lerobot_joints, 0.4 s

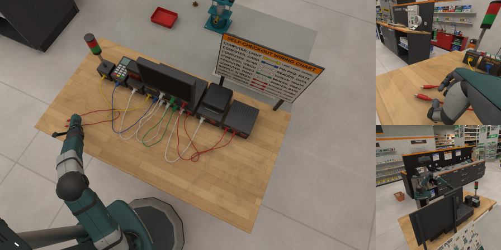R joints -82 43 92 -2 45, 123 696 883, -38 36 -85, 67 74 1, 12, tips 17 27 106, 18 66 107, 7 43 74. Torso joints 570. Base. Camera 360 -43 2088, 21 28 -94, 80 -61 0
{"j1.pos": -82.0, "j2.pos": 42.8, "j3.pos": 92.2, "j4.pos": -2.4, "j5.pos": 44.9, "grip.pos": 13, "thumb_x.pos": 17.3, "thumb_y.pos": 27.5, "thumb_z.pos": 106.2, "index_x.pos": 17.5, "index_y.pos": 66.0, "index_z.pos": 107.3, "middle_x.pos": 6.5, "middle_y.pos": 43.4, "middle_z.pos": 73.9, "t1.pos": 569.6, "forward.pos": 0.0, "left.pos": 0.0, "turn_left.pos": 0.0}

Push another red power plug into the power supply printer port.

{"j1.pos": -82.1, "j2.pos": 43.8, "j3.pos": 87.9, "j4.pos": 4.2, "j5.pos": 39.0, "grip.pos": 13, "thumb_x.pos": 17.9, "thumb_y.pos": 26.9, "thumb_z.pos": 106.1, "index_x.pos": 17.5, "index_y.pos": 66.1, "index_z.pos": 107.3, "middle_x.pos": 6.5, "middle_y.pos": 43.5, "middle_z.pos": 74.0, "t1.pos": 569.6, "forward.pos": 0.0, "left.pos": 0.0, "turn_left.pos": 0.0}
